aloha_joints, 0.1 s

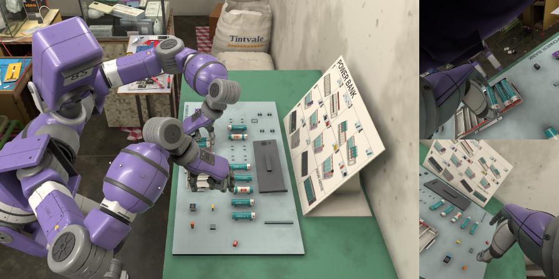R joints 138 60 -72 114 -100 93 -128, 509 -225 161, 0 -1 -100, 100 0 0, 51, tips 15 2 124, 15 92 126, 6 44 75, -10 41 66. L joints 135 20 -92 81 127 -108 -114, 466 50 57, 14 0 -99, 99 -1 14, 41, tips 15 -8 125, 15 -83 125, 7 -45 63, -10 -43 55. Torso joints 340. Base. Camera 509 -857 911, -1 73 -68, 100 0 -1
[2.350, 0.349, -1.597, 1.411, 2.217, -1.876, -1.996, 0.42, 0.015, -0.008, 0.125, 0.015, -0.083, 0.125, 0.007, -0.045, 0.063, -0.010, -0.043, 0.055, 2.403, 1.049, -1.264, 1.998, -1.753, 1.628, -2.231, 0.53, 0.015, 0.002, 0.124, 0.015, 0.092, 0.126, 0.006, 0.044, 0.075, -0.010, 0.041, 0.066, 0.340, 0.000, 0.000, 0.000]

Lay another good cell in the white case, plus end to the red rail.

[2.339, 0.358, -1.599, 1.420, 2.210, -1.862, -1.983, 0.27, 0.016, -0.023, 0.124, 0.016, -0.069, 0.124, 0.007, -0.044, 0.064, -0.010, -0.043, 0.056, 2.403, 1.049, -1.264, 1.998, -1.753, 1.628, -2.231, 0.53, 0.015, 0.002, 0.125, 0.015, 0.092, 0.126, 0.006, 0.044, 0.075, -0.010, 0.041, 0.066, 0.340, 0.000, 0.000, 0.000]
